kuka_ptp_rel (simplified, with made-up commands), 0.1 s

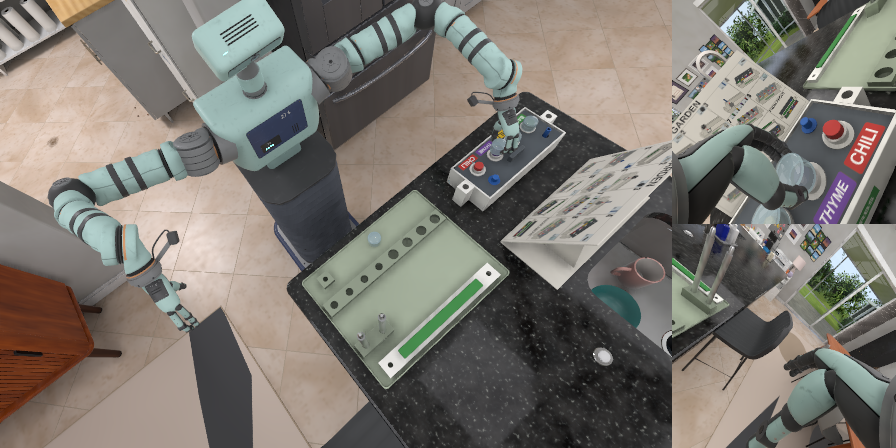R joints 113 116 -88 116 -113 84 -169, 415 -439 1190, 0 0 -100, 98 -18 0, 81, tips 13 -10 103, 18 89 104, 3 90 105. L joints 76 99 -81 87 127 -49 -1, 512 497 1044, 0 -1 -100, -98 22 -1, 35, tips 13 -13 104, 20 -61 105, 5 -61 105. Torso joints 271. Base. Camera 795 -179 1904, -41 15 -90, 59 80 -13

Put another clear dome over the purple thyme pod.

L: PTP_REL {A1 -0.78, A2 -0.30, A3 -0.17, A4 0.09, A5 -0.36, A6 1.21, A7 -0.47}
L: GRIP(20.5)
